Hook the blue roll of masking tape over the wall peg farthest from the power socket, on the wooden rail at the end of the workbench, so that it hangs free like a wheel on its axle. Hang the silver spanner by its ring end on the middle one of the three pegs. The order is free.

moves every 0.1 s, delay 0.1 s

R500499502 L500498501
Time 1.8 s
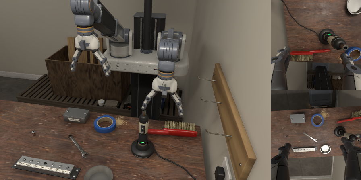C532 R456592434500600500598500481126t500425646i512574647m488574647e459541457 L530624413500600499402500519126t500575645i512426647m488426647e533569437

R501505503 L500492501499500500500
R502516505 L500481500497500501500
R504529509 L500468499494500501500
R505540513499499501500 L500457498492500501500
R506546514 L499450499491500502500
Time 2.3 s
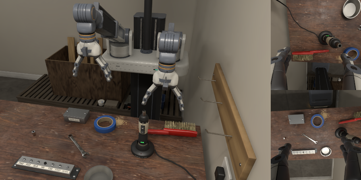C532 R458606437499600499598501482126t500425646i512574647m488574647e460551461 L529610412498600490402500519126t500575645i512426647m488426647e534560440

R506548514499498501500 L499448500491500502500
R505549514499497501500 L500447502491500502500
R505549514499497500500 L501447504491500501500
R505549514500497500500 L501448506491500501500
R506549513500497500500 L501448507491500502500
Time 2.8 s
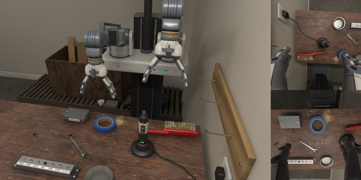C532 R460632444498600499599502487126t500425646i512574647m488574647e463574469 L529583413496597474402500519126t500575645i512426647m488426647e535538449

R505549512500497500500 L502448509491500502500
R505548512500498499500 L502449511491500502500
R504547511501498499500 L502451512491500502500
R503545510 L502452513491500501500
R502536507500499499500 L502461512493500501500
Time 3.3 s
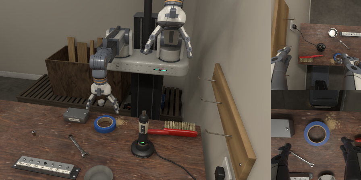C532 R462658449499600500600501490126t500425646i512574647m488574647e465596474 L530558418493591459402500519126t500575645i512426647m488426647e538519461

R501525505 L501472509495500501500
R501513502 L501485505
L501493503499500500500
hold
hold
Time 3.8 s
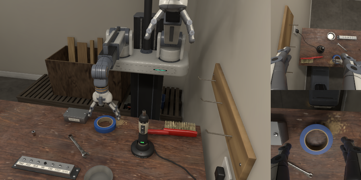C532 R463663449500600500600500491126t500425646i512574647m488574647e465602475 L531553419492590456402500519126t500575645i512426647m488426647e538514465

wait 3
R500498502 L500498502
hold
hold
R500498501
hold
R500501501
R500512499501500500500
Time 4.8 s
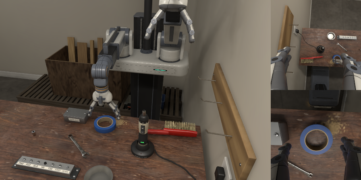C532 R463663450500600500600500491126t500425646i512574647m488574647e465602475 L531553420492590457402500519126t500575645i512426647m488426647e538514465

R501522498
R501524498
R500519500
R500510501
hold
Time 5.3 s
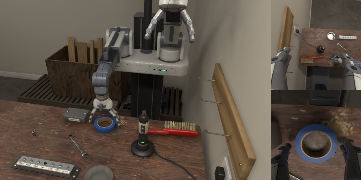C532 R463673449500600501600500491126t500425646i512574647m488574647e465610474 L531553419492590457402500519126t500575645i512426647m488426647e538514465

R500499501
hold
Rt500505500i500495500m500495500
Rt500512500i500488500m500488500
Ri500489500m500489500
Rt500510499i500490499m500490499
Rt500507500i500490500m500490500
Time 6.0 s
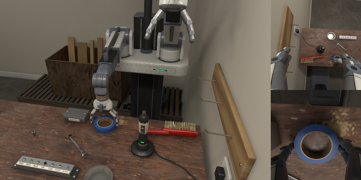C532 R463673449500600501600500491107t500437646i512561647m488561647e465610474 L531553419492590457402500519126t500575645i512426647m488426647e538514465

Rt500503500i500495500m500495500
Rt500502502i500497501m500497501
Rt500510504i500493502m500493502
Rt500516504i500489502m500489502
hold
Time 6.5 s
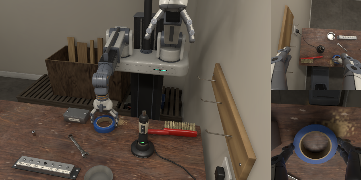C532 R463673449499600501600501491103t500438647i512558647m488559647e465610474 L531553420492590457402500519126t500575645i512426647m488426647e538514465

Rt500518501i500486501m500485501
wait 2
Rt500517501
hold
R500494501500500499500
R500485500
R500471500499500497500
R501458502499501494500
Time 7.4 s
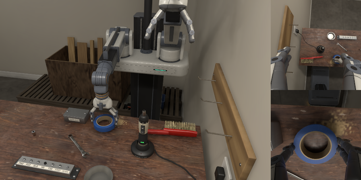C532 R463665449503600500600497491103t500438646i512558647m488558647e464605474 L531553419492590457402500519126t500575645i512426647m488426647e538514465

R505452503498502490500
R512453504497503486500
R519459504497502484500
R525465503496501483500
R530471501496500482500
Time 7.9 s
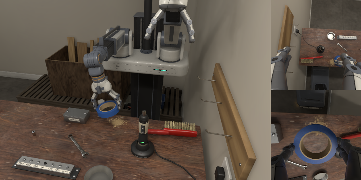C532 R471646450525597495596474488103t500438646i512558647m488558647e459589478 L531553419492590457402500519126t500575645i512426647m488426647e538514465

R533475500496500481500
R536477500496499482500
R537478500495499482500
R539478500495498482500
R539479500496498482500
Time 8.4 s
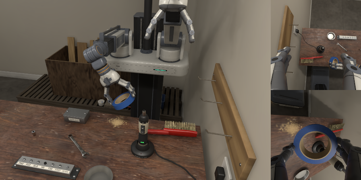C532 R490634449555583488583444493103t500438646i512558647m488558647e460587481 L531553419492590457402500519126t500575645i512426647m488426647e538514465

R540479501496498482500
R540480501496498481500
R540480501496498481500
R540480501496498482500
R540480502497498482500
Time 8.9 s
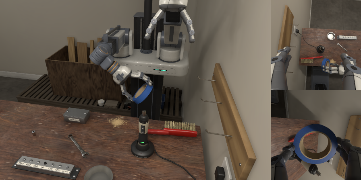C532 R512623448579560485561420500103t500438646i512558647m488558647e466589483 L531553419492590457402500519126t500575645i512426647m488426647e538514465

R540480502497498482500
R539480502497499482500
R538480502497499481500
R538481502497500481500
R539482501497500482500
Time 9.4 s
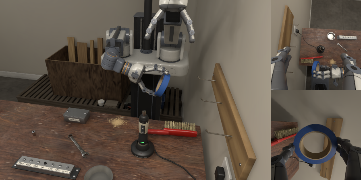C532 R533613449594530485532405506103t500438646i512558647m488558647e475596483 L531553419492590457402500519126t500575645i512426647m488426647e538514465

R541484500498501482500
R542487499498502483500
R537491499499502487500
R527495499499502493500
R515497499499501497500
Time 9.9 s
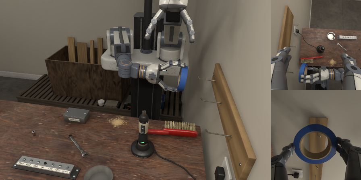C532 R553607447598506482507401509103t500438646i512558647m488558647e489603484 L531553419492590457402500519126t500575645i512426647m488426647e538514465

R506498500
hold
hold
R509500501
R519502499
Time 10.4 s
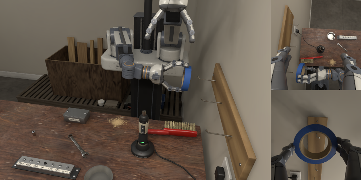C532 R555607447598505482507401509103t500438646i512558647m488558647e491603483 L531553419492590457402500519126t500575645i512426647m488426647e538514465

R527503498
R530503497
R531504497
R529506497
R523508498
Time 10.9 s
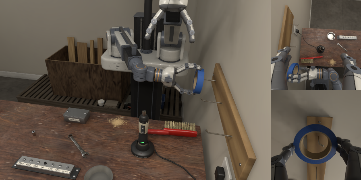C532 R571610445598505482507401509103t500438646i512558647m488558647e503606480 L531553419492590457402500519126t500575645i512426647m488426647e538514465

R516510499
R510511500
R506509500
R503505501
R501501501
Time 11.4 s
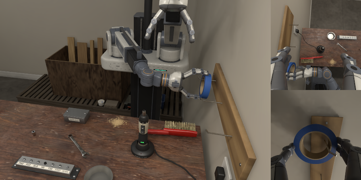C532 R576615444598505482507401509103t500438646i512558647m488558647e508610479 L531553419492590457402500519126t500575645i512426647m488426647e538514465

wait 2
Rt500516502i500488501m500487501
Rt500508503i500495502m500495502
Rt500499502i500501502m500501502
Rt500490500i500513500m500513500
Rt500488498i500511499m500511499
Rt500491498i500510498m500510498
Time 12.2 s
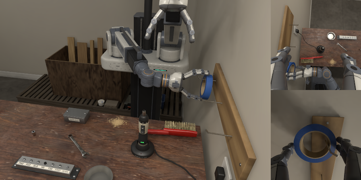C532 R576615444598505482507401509124t500428646i512568648m488569648e508610479 L531553419492590457402500519126t500575645i512426647m488426647e538514465

Ri500507499m500506499
Rt500498499i500505499
Rt500499500
R495499502
R485499504
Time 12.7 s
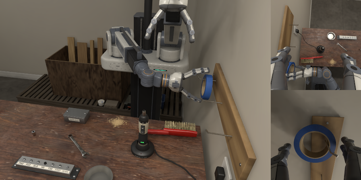C532 R576615444598505482507401509126t500424645i512574647m488574647e508610479 L531553419492590457402500519126t500575645i512426647m488426647e538514465

R473499506
R463499508
R465499508
R474498506
R485498503
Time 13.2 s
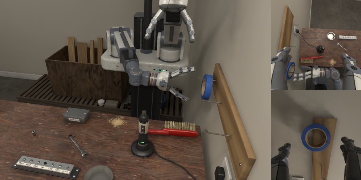C532 R559615447598505482507401509126t500424646i512574647m488574647e495610483 L531553419492590457402500519126t500575645i512426647m488426647e538514465

R493498502
hold
hold
hold
R490500502500500501500t500509500i500491500m500492500
R477502503499499503500t500512500i500488500m500488500
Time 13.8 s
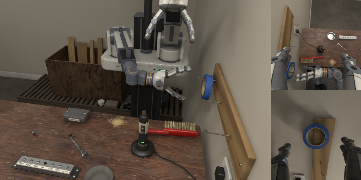C532 R556616448598506482508401509122t500430646i512569647m488569647e493610484 L531553419492590457402500519126t500575645i512426647m488426647e538514465

R463505502496497507500t500511500i500489500
R454508500493496512500t500509499i500489499m500490499
R450511497492496515500t500507500i500489500m500490500
R451512494492497516500t500506500i500489500m500489500
R452512491491497517500t500506500i500488500m500489500
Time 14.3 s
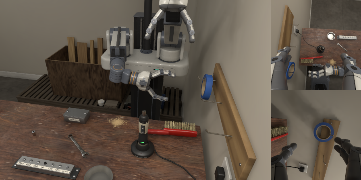C532 R532622446595527485530407522092t500443646i512551647m488552647e475605481 L531553419492590457402500519126t500575645i512426647m488426647e538514465

R453512489492497518500t500507500i500488496m500489498
R453512488492498518500t500507499i500488491m500489493
R452512487492498517500t500508500i500487485m500488488
R452511487493498518500t500509497i500489488m500488486
R452511486494498518500t500509494i500489493m500489490
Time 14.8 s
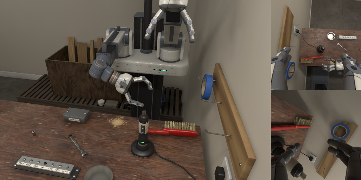C532 R506629439583554484556425535060t500455644i512531632m488532633e460598475 L531553419492590457402500519126t500575645i512426647m488426647e538514465

R451510486494498518500t500509490i500490497m500489495
R450510485494498518500t500512487i500494499m500490499
R450510485494498519500t500511490i500495500m500495500
R451510486495497519500t500509494i500497500m500496500
R451510486496497519500t500506498
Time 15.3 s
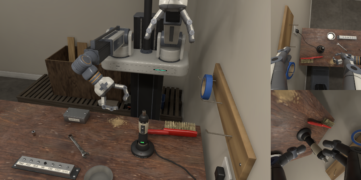C532 R479636431562576481574450545034t500471630i512522631m488522631e448592469 L531553419492590457402500519126t500575645i512426647m488426647e538514465

R451510486497497518500t500505500
R451511486497496518500t500505500
R452512486498495519500t500505499i500499499m500499499
R453514487499495519500t500506498i500497499m500497499
R455516487500494519500t500500499i500499500m500499500
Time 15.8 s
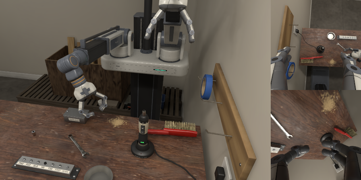C532 R453643424536592483582477553024t500479628i512520630m488520630e438589460 L531553419492590457402500519126t500575645i512426647m488426647e538514465

R459521487501493518500t500502499i500497499m500498499
R463526488502493518500t500499501i500501500m500502500
R469533489504492517500
R475539490505492515500i500502501m500502501
R485544493505493512500
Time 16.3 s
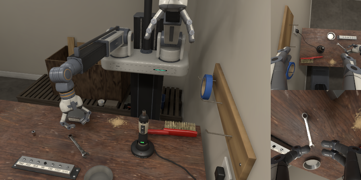C532 R436658418513599491578496563025t500478629i512520630m488521630e435598448 L531553419492590457402500519126t500575645i512426647m488426647e538514465

R492543497503495508500
R497532500502497505500
R499519501
R501508502
hold
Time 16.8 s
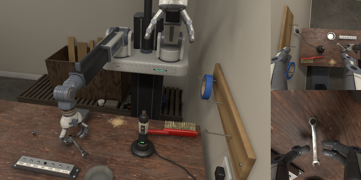C532 R434674418505600496575499566026t500478629i512521631m488521631e437611445 L531553419492590457402500519126t500575645i512426647m488426647e538514465

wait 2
R500499500
R500501500
R500503499
R499504499499501500500
R499504499
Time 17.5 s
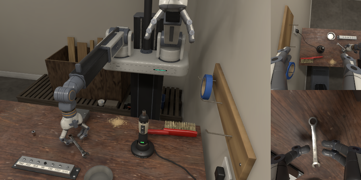C532 R434675417505600495575500566026t500478629i512521631m488521631e437612445 L531553419492590457402500519126t500575645i512426647m488426647e538514465

R499504500
R500504500
R500504500
R500503500
R500503500
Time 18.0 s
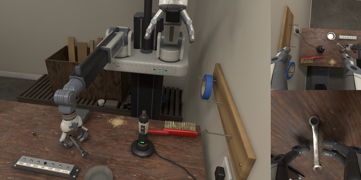C532 R433678416505600495575500566026t500478629i512521631m488521631e437615444 L531553419492590457402500519126t500575645i512426647m488426647e538514465

R500504501
R501504501
R501504501
R500505501
R500498501
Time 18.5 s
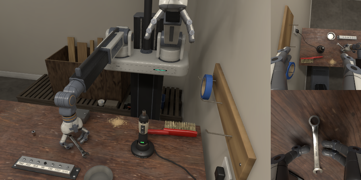C532 R434680416505600495575500566026t500478629i512521629m488521631e437616444 L531552420492590456402500519126t500575645i512426647m488426647e538513465

hold
hold
hold
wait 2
Rt500506500i500495500m500495500
hold
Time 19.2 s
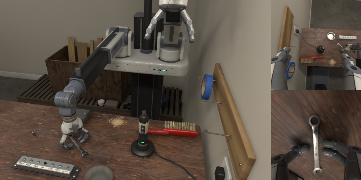C532 R434680416505600495575500566024t500479629i512520630m488521631e437616444 L531553419492590457402500519126t500575645i512426647m488426647e538514465

Rm500495500
Rt500503500i500496500m500495500
Ri500496500m500495500
Rt500502500i500496501m500495500
Rt500503500i500496501m500495500
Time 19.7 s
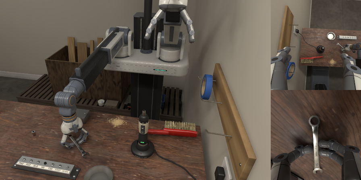C532 R434680416505600495575500566011t500485629i512513630m488513631e437616444 L531553419492590457402500519126t500575645i512426647m488426647e538514465

R500498501t500504500i500496500m500495500
Rt500499500i500495500m500500499
R500500501t500502498i500498499m500497498
hold
Rt500504498i500498499m500497499
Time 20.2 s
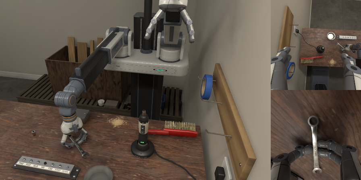C532 R434680416505600495575500566008t500486629i512511631m488511630e437616444 L531553419492590457402500519126t500575645i512426647m488426647e538514465

Ri500498499
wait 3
R500499501
hold
hold
R500498501
hold
hold
R501497501t500504498i500497498m500496498
R501495501
R500487501500501500500
R500478501500502500500t500506497i500496498m500495497
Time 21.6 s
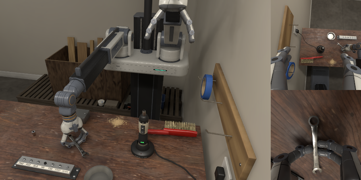C532 R434679416505600495576500566008t500486629i512511630m488510631e437614444 L531553419492590457402500519126t500575645i512426647m488426647e538514465

R501463501500506498500
R504452502500510497500
R507449502500515495500t500507497i500495498m500493497
R512452501500517493500
R516457499500518492500t500508495i500494497m500492496
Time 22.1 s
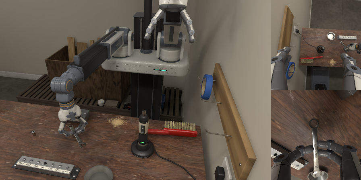C532 R436658417509599494586495551007t500487630i512511630m488510631e436596445 L531553420492590457402500519126t500575645i512426647m488426647e538514465

R519462498500517492500
R522467497500517491500
R524469495500517490500t500509494i500493496m500491495
R526472494500517490500
R527473493500516489500
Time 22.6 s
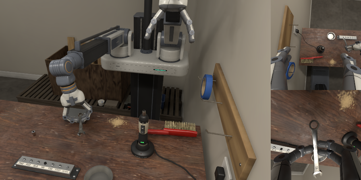C532 R447640414522597489596481522007t500487630i512511631m488510631e440583446 L531553419492590457402500519126t500575645i512426647m488426647e538514465

R528475493500516489500t500510493i500491495m500490494
R529476493501516489500
R531478493502515488500
R532478493502515487500
R532479493502515487500
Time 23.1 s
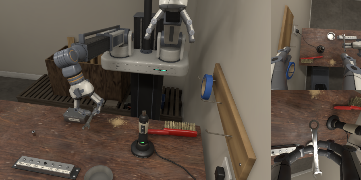C532 R463629409537591482592462495007t500487630i512511631m488510631e445576445 L531553419492590457402500519126t500575645i512426647m488426647e538514465

R532480494503514488500
R532481494504514487500
R533482494505514487500
R533483495505513487500
R533483496506512487500
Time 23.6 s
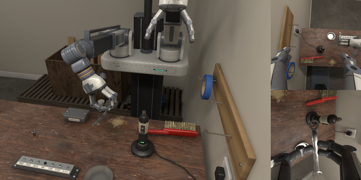C532 R480619405551583477576444469007t500487630i512511631m488510631e453573444 L531553419492590457402500519126t500575645i512426647m488426647e538514465

R532484496507512486500
R532485496507512486500
R532486497508512487500
R532487498509511487500
R531487498509511487500
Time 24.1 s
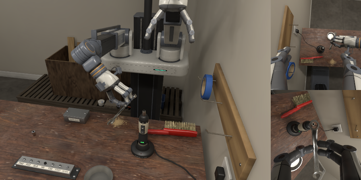C532 R499611402566571474549434444007t500487630i512511631m488510631e461573443 L531553419492590457402500519126t500575645i512426647m488426647e538514465

R530489499510511487500
R529490500511510487500
R529491500511510487500
R529492500511509488500
R528494501512509489500t500511493m500489493
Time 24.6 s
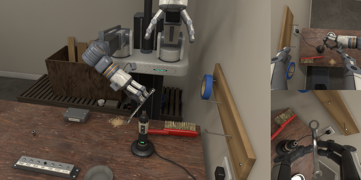C532 R515606401576560474522438424007t500487630i512511631m488510631e469575442 L531553419492590457402500519126t500575645i512426647m488426647e538514465

R527496502513509489500
R527497502513508489500
R525498503514508489500
R525499503515508490500
R525501504515508490500
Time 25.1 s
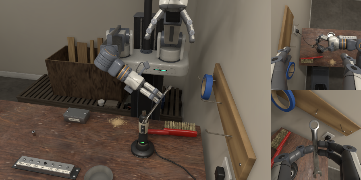C532 R529606401583550475499458409007t500487630i512511631m488510631e477579442 L531553419492590457402500519126t500575645i512426647m488426647e538514465

R524504504515507491500
R524506505515507492500
R523508506516507492500
R524512507516507493500
R523516507516506495500
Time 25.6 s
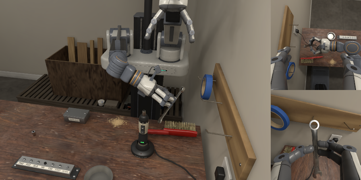C532 R540609403587544477483483403007t500487630i512511631m488510631e486586442 L531553419492590457402500519126t500575645i512426647m488426647e538514465

R521515505512504497500
R517511503508503498500
R509506502
R503501502
hold
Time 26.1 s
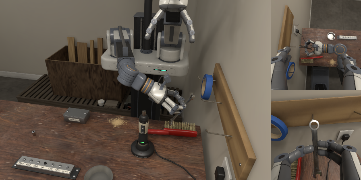C532 R549616404587544479477500403007t500487630i512511631m488510631e492591442 L531553419492590457402500519126t500575645i512426647m488426647e538514465

hold
R507496501500500500500
R514494501
R516496501
R513500500
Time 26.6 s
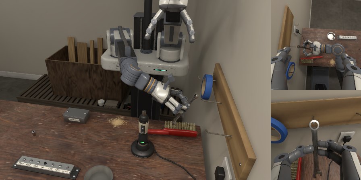C532 R554615404587544479477500403007t500487630i512511631m488510631e496590442 L531553419492590457402500519126t500575645i512426647m488426647e538514465

R511504500
R510505500
R509505500
R510504499499500498500
R513505499499501494500
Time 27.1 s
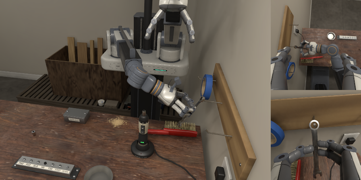C532 R559618403588542479477500403007t500487630i512511631m488510631e500593441 L531553419492590457402500519126t500575645i512426647m488426647e538514465

R515506498498501490500
R517505498497501489500
R516504498497501489500
R512503500498500492500
R507501500499500495500
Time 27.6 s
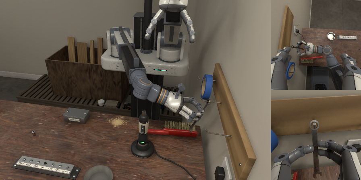C532 R567621402594526477476500403007t500487630i512511631m488510631e504604441 L531553419492590457402500519126t500575645i512426647m488426647e538514465

hold
R501499501
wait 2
Rt500505497i500496498m500494496
Rt500500499i500499500m500499500
Rt500498500i500502500m500502500
Rt500497500i500503500m500503500
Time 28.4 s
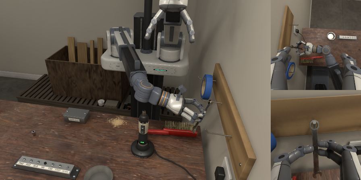C532 R568621402594525477476500403007t500486630i512511631m488510631e504605441 L531553419492590457402500519126t500575645i512426647m488426647e538514465

Rt500496500i500505500m500505500
Rt500490500i500511500m500512500
Rt500491500i500511500m500511500
hold
hold
